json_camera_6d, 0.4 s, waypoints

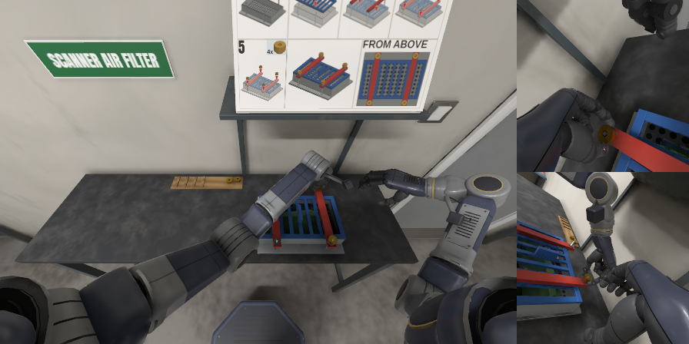R 376 75 603, -31 45 84, -76 -65 7, 65, tips 15 7 124, 21 86 126, 4 87 125, -12 87 122, -28 89 109. L 242 58 726, 0 66 75, -62 59 -52, 5, tips 3 -32 125, 27 -59 126, 6 -45 69, -10 -42 62, -22 -41 56. Base. Head 0 49. Camera 685, 0 -66 -75
{"right": {"position": [0.376, 0.075, 0.603], "rotation": [-0.574, 0.613, -0.543, -0.758, -0.648, 0.069], "gripper": 0.065, "thumb": [0.015, 0.007, 0.124], "index": [0.021, 0.086, 0.126], "middle": [0.004, 0.087, 0.125], "ring": [-0.012, 0.087, 0.122], "little": [-0.028, 0.089, 0.109]}, "left": {"position": [0.242, 0.058, 0.726], "rotation": [0.787, 0.462, -0.408, -0.616, 0.592, -0.519], "gripper": 0.005, "thumb": [0.003, -0.032, 0.125], "index": [0.027, -0.059, 0.126], "middle": [0.006, -0.045, 0.069], "ring": [-0.010, -0.042, 0.062], "little": [-0.022, -0.041, 0.056]}, "base": [0.000, 0.000, 0.000], "head": [0.001, 0.850]}

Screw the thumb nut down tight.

{"right": {"position": [0.376, 0.075, 0.603], "rotation": [-0.574, 0.613, -0.543, -0.758, -0.648, 0.070], "gripper": 0.064, "thumb": [0.015, 0.006, 0.124], "index": [0.021, 0.086, 0.126], "middle": [0.004, 0.087, 0.125], "ring": [-0.013, 0.087, 0.122], "little": [-0.028, 0.089, 0.109]}, "left": {"position": [0.241, 0.058, 0.727], "rotation": [0.787, 0.462, -0.409, -0.617, 0.591, -0.520], "gripper": 0.009, "thumb": [0.000, -0.028, 0.124], "index": [0.030, -0.062, 0.125], "middle": [0.006, -0.045, 0.069], "ring": [-0.010, -0.042, 0.062], "little": [-0.021, -0.041, 0.056]}, "base": [0.000, 0.000, 0.000], "head": [0.000, 0.849]}
